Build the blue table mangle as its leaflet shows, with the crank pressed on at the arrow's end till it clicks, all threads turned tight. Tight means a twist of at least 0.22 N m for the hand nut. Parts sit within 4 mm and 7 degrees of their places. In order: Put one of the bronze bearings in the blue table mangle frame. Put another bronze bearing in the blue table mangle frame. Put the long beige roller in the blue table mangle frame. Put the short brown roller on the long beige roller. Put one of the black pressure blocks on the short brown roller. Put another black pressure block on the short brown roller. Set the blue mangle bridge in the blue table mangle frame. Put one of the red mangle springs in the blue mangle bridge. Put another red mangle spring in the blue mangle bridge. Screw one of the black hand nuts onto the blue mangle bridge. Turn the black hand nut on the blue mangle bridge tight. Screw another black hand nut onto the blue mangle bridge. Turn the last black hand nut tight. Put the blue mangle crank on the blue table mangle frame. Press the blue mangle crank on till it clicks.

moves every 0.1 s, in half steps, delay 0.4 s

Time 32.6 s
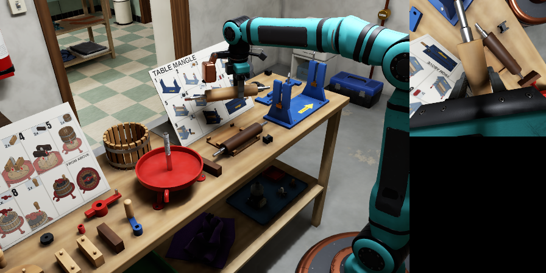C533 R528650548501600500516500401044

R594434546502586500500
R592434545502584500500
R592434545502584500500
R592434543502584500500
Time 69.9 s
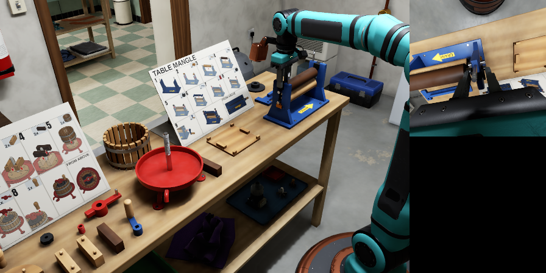C533 R569651561501600500430501429033

hold
R500480498500502500500
R502458500500506500500
R504432512500520500500
R507420528500536500500
R512442560500554500500
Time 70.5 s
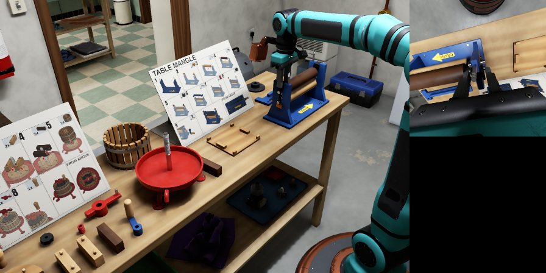C533 R569651561501600500430501429033

R517476589500568500500
R522514615500574500500
R523538629500574500500
R525550635500574500500
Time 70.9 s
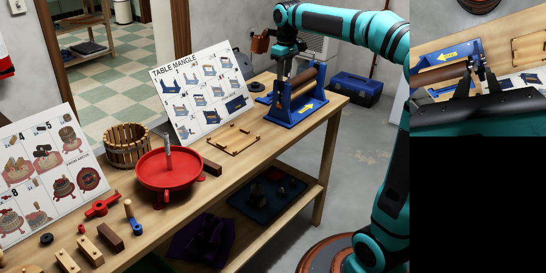C533 R569642562501600500424500436033

R525554635502572500500
R525554635502572500500
R525554635502572498500
R523556633502574498500
